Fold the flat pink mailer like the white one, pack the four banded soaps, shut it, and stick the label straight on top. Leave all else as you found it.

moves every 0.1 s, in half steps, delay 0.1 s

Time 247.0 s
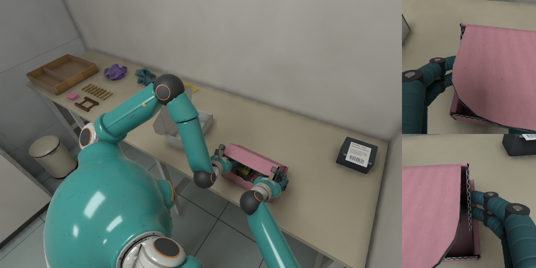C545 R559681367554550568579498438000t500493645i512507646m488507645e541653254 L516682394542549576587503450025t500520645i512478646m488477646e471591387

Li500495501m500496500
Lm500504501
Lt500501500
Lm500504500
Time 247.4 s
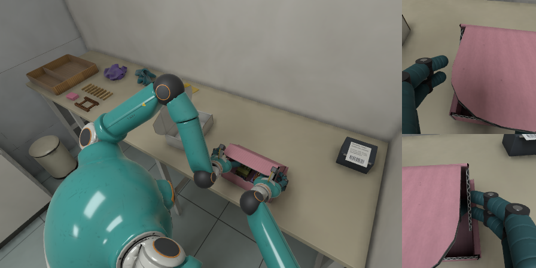C545 R559681367554550568579498438000t500493645i512507646m488507645e541653254 L516682395542549576587503450052t500533645i512466646m488462646e471591387

Rt500522487i500482491m500487495 L496500498498500502500m500502500
L484498478489500507500
L470494458482500514500
L461490449480506518500
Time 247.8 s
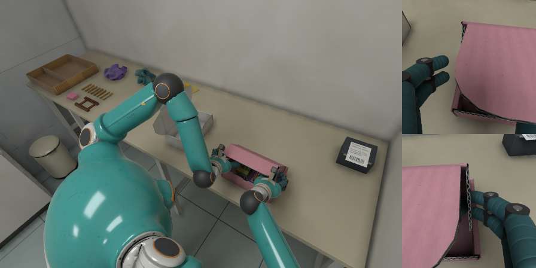C545 R559681367554550568579498438000t500493645i512507646m488507645e541653254 L514682393541553574587503450050t500534645i512467647m488467647e470590388

L457486449482514520500
L457482455488522521500
L462478463492528519500
L469474470492530519500
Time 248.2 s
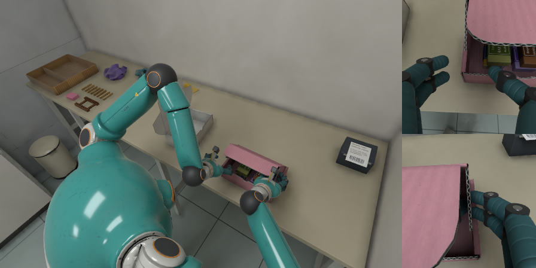C545 R559681367554550568579498438000t500493645i512507646m488507645e541653254 L505679382539567563580509441050t500534645i512467647m488467647e465584392

L477472475492530519500e471478541
L488466483494530517500e473488559
L497462490494530517500
L504460496494530519500
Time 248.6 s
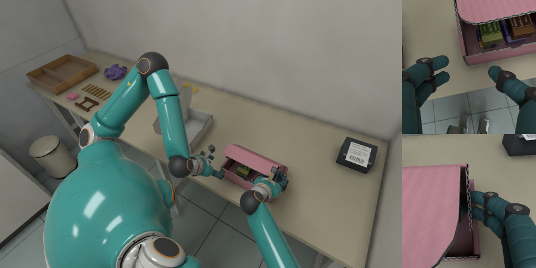C545 R559681367554550568579498438000t500493645i512507646m488507645e540653254 L500673376542576550563515424050t500534645i512467647m488467647e459579401

L508458499492530519500
R500500502 L510456499492530519500
L512458499494532519500
L514460502494532517500
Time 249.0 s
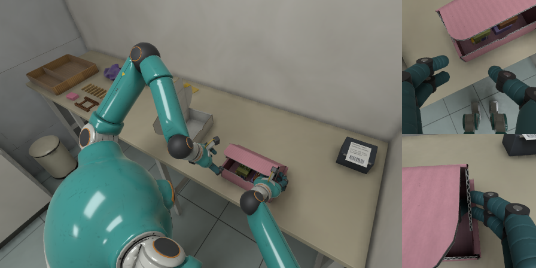C545 R559681367554550568579498438000t500493645i512507646m488508646e541653254 L501663375541584536541518411050t500534645i512467647m488467647e451577413

L518464502494530517500
L522474502494530519500
L526482505494532519500
L531488508494532517500
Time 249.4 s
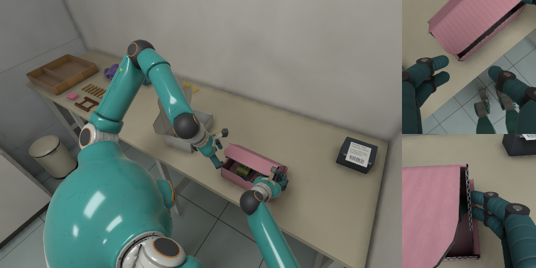C545 R559681367554550568579498438000t500493645i512507646m488508646e541653254 L505656374535591523517518403050t500534645i512467647m488467647e447579422

L537494508494530517500
L541500509494530519500
L543506509494532519500e523530507
L543506509492532517500
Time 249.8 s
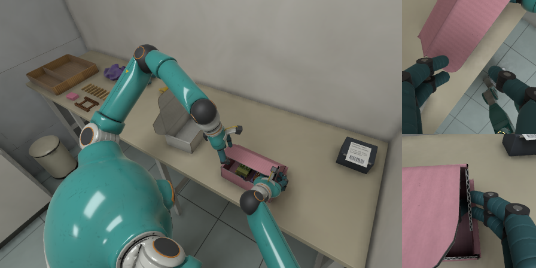C545 R559681367554550568579498438000t500493645i512507646m488508646e541653254 L513654376526596512492514401050t500534645i512467647m488467647e450585426

L543506509494532517500
L543506509494532517500
L545506509494530517500
L545504509494530517500
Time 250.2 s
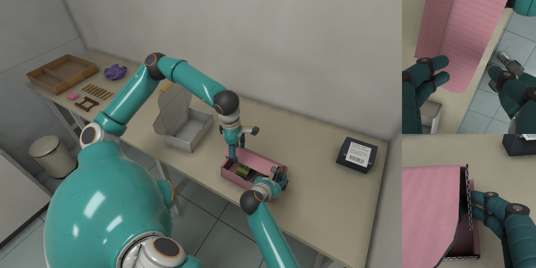C545 R559681367554550568579498438000t500493645i512507646m488508646e541653254 L522656377514599502467506406050t500534645i512467647m488467647e457593425

L543506509494532517500
L541514509494530517500
L536522506494526515500
L522534504497516508500
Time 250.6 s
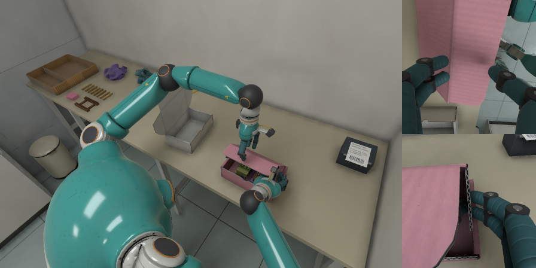C545 R559681367554550568579498438000t500493645i512507646m488508646e541653254 L531657378499600495446496416050t500534645i512467647m488467647e467601419

L508538503
L500524502
hold
L500500500500500500500
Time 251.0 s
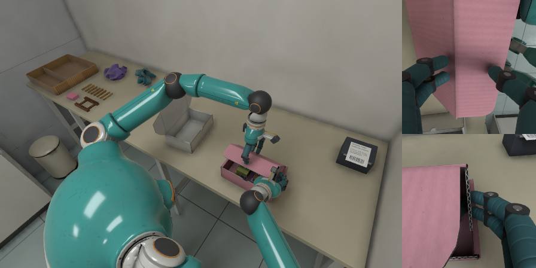C545 R559681367554550568579498438000t500493645i512507646m488508646e541653254 L534664379495600494440492420050t500534645i512467647m488467647e470607416

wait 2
Rt500517491i500486494m500490497
Rt500506497i500495498m500497499
Rt500499500i500501500m500501500
Rt500498500i500502500m500502500
Rt500497500i500503500m500503500
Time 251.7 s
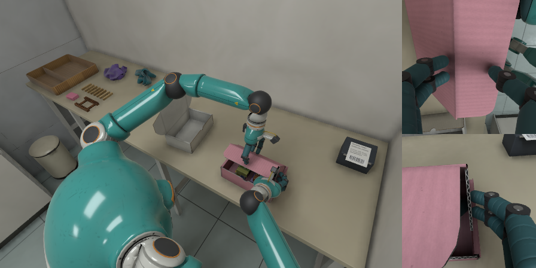C545 R559681367554550568579498438000t500492645i512509646m488509646e541653254 L534664379495600494440492420050t500534645i512467647m488467647e470607416

Rt500496500i500504500m500503500
Rt500487500i500512500m500513500
Rt500482500i500517500m500517500
Rm500514500
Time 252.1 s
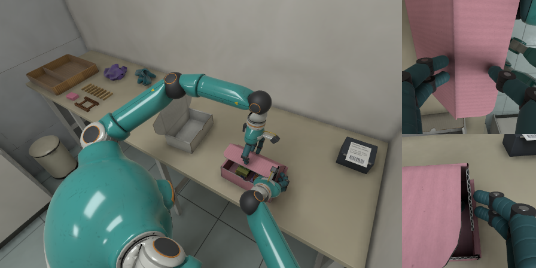C545 R559681367554549568579498438017t500483645i512516646m488517646e541653254 L534664379495600494440492420050t500534645i512467647m488467647e470607416

Rt500491500
hold
L500502500t500501500
hold
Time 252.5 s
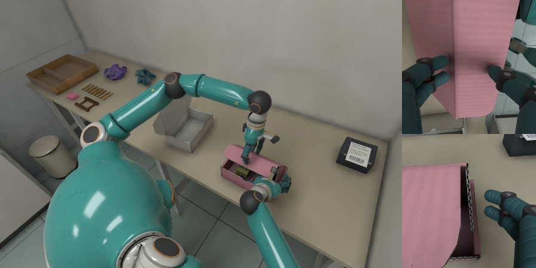C545 R559681367554549568579498438039t500471645i512528646m488528646e541653254 L534664379495600494440492420050t500534645i512467647m488467647e470607416

hold
R498500496498500502500
R484498478489500507500 L500500500
R474496459483500512500
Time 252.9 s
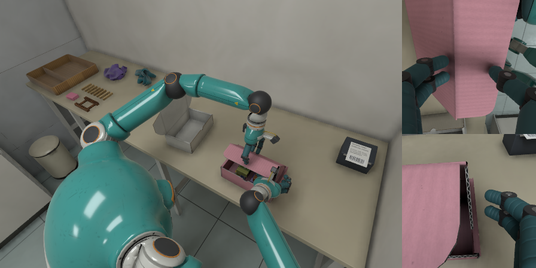C545 R559682366554551567579498438040t500471645i512528646m488528646e541653254 L534664379495600494440492420051t500534645i512467647m488467647e470607417

R482496448480498520500
R500498444481496528500
R524502446486496533500
R546504453492496533500
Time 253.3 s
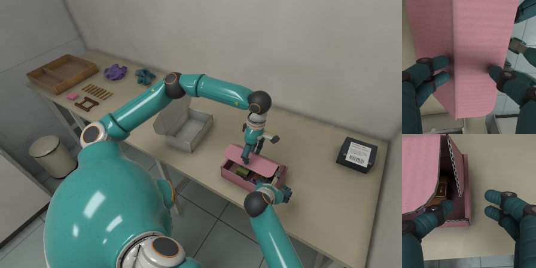C545 R556681354542568560580504440040t500471645i512528646m488528646e539641247 L534664379495600494440492420051t500535645i512467647m488467647e470607417

R560506471492496533500
R567506494490496533500 Lt500499500
R567510534487496525500
R563516565484496514500e545536598
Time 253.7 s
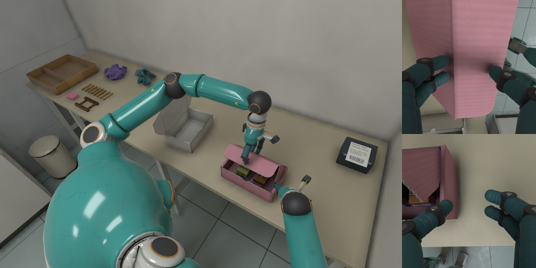C545 R569682350523579557578520441040t500471645i512528646m488528646e536634243 L534664379495600494440492420051t500534645i512467647m488467647e470607417

R555522583485496508500e544532614
R547522584487496507500
R535528580489498505500
R525528579494500501500
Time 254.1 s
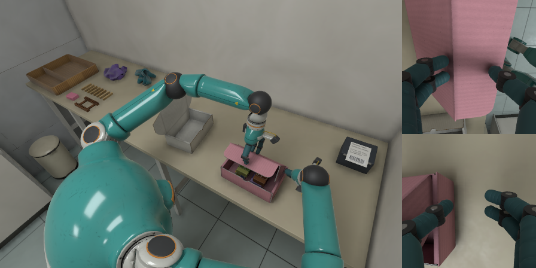C545 R580687367514586550579520442040t500471645i512528646m488528646e546641265 L534664379495600494440492420050t500534645i512467647m488467647e470607417

R515532580
R507532577
R499530564 Lt500501501
R486530549
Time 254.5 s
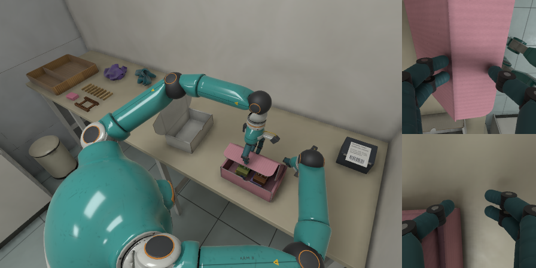C545 R584693383514587548579520442039t500472645i512528646m488528646e548646285 L534664379495600494440492420050t500534645i512467647m488467647e470607417

R479522524
R473512503
R482506496
R494502497 Lt500500499
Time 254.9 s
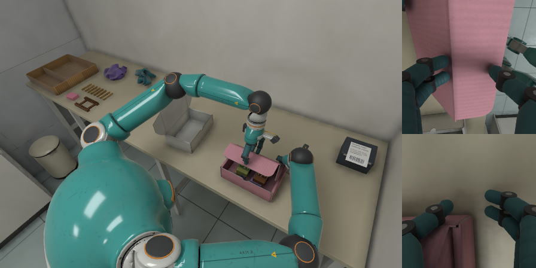C545 R580697388515587548579519441040t500471645i512528646m488528646e547649290 L534664379495600494440492420051t500534646i512467647m488467647e470607417

hold
hold
L498508500511500491500
L496516498524498483500t500499500
L496520496528498481500e491470491
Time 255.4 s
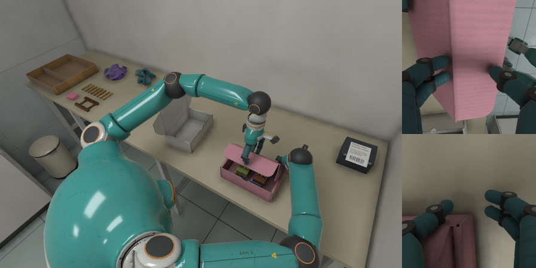C545 R579698388514587548578520441040t500471645i512528646m488528646e547649290 L534665379498600497440496420051t500535645i512467647m488467647e470606417

Rt500499501 L496522498526498481500
L502524504524500485500i500501500
L505528511517500490500
L509528513506500497500t500498500
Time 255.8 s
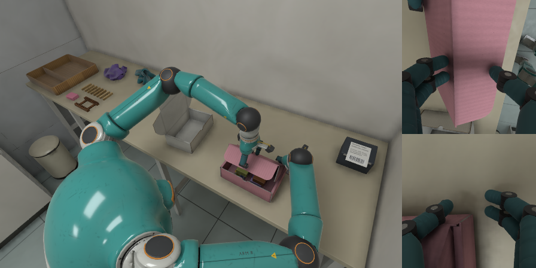C545 R579697388514587548578520441040t500471646i512528646m488528646e547649290 L534669379512598516442520421051t500535645i512467647m488467647e468601415

L510528517494500503500
L512530519485500510500
L512532519480500514500
Rt500500499 L507534511487500511500t500497500m500501500
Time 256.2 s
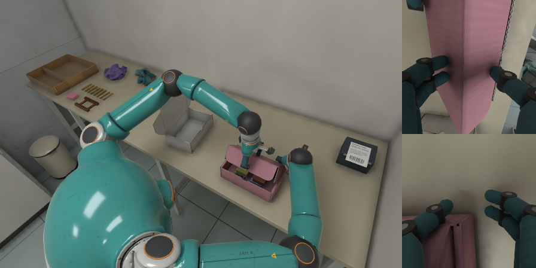C545 R579697388514587548578520441040t500471646i512528646m488528646e547649290 L536675382510598514442518420052t500536646i512467647m488467647e469605416

L502536504496500504500
L496536496504500498500i500502500m500502500
Rt500499500 L491534489509500495500t500492498i500505499m500505499
L488532483509500495500m500505500
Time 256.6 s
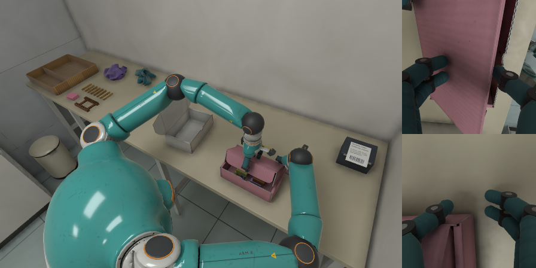C545 R579697388514587548578520441040t500471645i512528646m488528646e547649290 L536680382508599511442513420055t500538646i512466646m488466646e471609417

R502498500 L484526480504500496500
R519482496 L481520474498500502500t500493499i500506500
R536462488500498500500 L479516471493500507500m500508499
R530446465495498506500 L483520474485500512500
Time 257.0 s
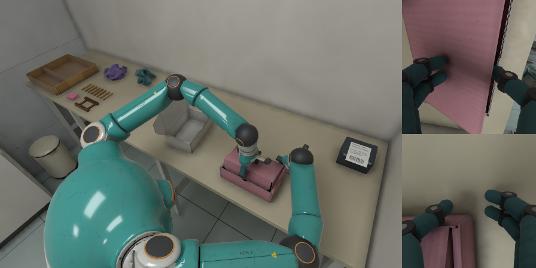C545 R581696388514587548579519441040t500471645i512528646m488528646e547648290 L533685379512598516442519421056t500536645i512463646m488463647e471608416

R515442441493498509500 L486526480478500514500
R504440430493496511500 L491528487483500512500t500495499i500508499m500507499
R498440427491496511500 L495526491489500509500t500494499m500505499
R486438430489496507500 L496518496t500504501i500499500m500497501
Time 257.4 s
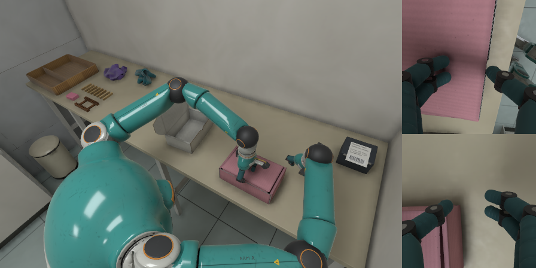C545 R584684376508589545579522442040t500471645i512528646m488528646e548642283 L530689375504600506442507419044t500530645i512468646m488470646e472613418

R471434438490496501500 L498508498
R457436453491498493500 Li500496501
R453446467489500491500 Lm500495501
R470470482493500493500
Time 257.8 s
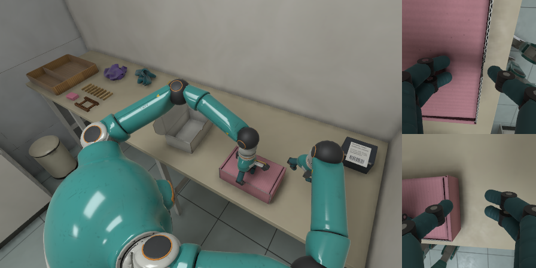C545 R578670363507592539580518442040t500471645i512528646m488528646e547633273 L530691374503600504442505419047t500533646i512468646m488470646e472615418

R491492495 Lm500495501
Li500498501m500495501
Lm500494501
R502500502 Li500497501
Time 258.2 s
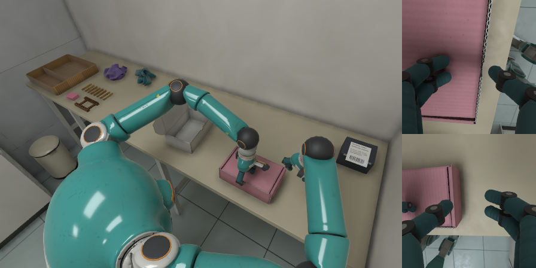C545 R573666360510593536580514442040t500471645i512528646m488528646e547631271 L530691374503600504442505419049t500534646i512467646m488469646e472615418

Lm500494501
R504500502
R504500502
R502500502 Li500497502m500495501
hold
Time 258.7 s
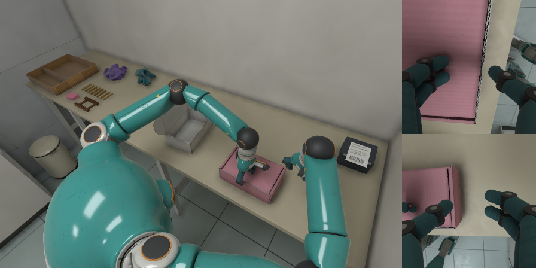C545 R574666361509593536580514442040t500471645i512528646m488528646e547631272 L530691374503600504442505419050t500534646i512467646m488467646e472614418

hold
hold
Rt500494500i500506500m500506500 L500484502t500501500i500495501m500497501
L496462504e492474501
